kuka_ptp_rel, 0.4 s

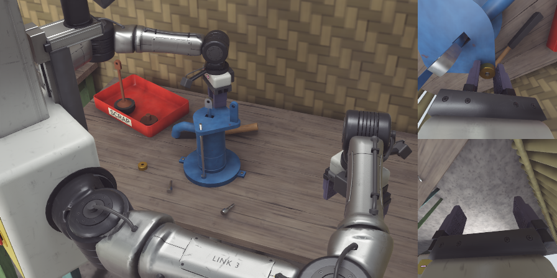R joints 104 71 -93 109 97 -97 39, 461 -401 357, 0 0 -100, 0 -100 0, 94. L joints 85 34 -93 77 88 -84 -153, 622 216 215, -1 0 -100, 29 96 0, 29. Torso joints 312. Base. Camera -169 -809 1083, 47 63 -62, 79 -62 -4

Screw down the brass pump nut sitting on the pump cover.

L: PTP_REL {A1 -0.15, A2 -0.02, A3 0.28, A4 -0.03, A5 -0.20, A6 -0.18, A7 -8.19}
L: GRIP(43.8)
